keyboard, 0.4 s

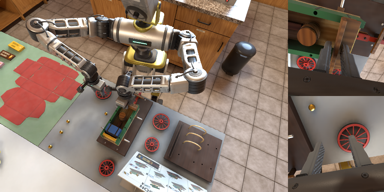R -248 820 467, 0 100 0, -89 0 45, 46. L -73 781 367, 0 100 0, 44 0 90, 18. Base. Camera 953, 2 88 48, 100 -2 0

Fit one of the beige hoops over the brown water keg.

L> d11 r27 s3 q3
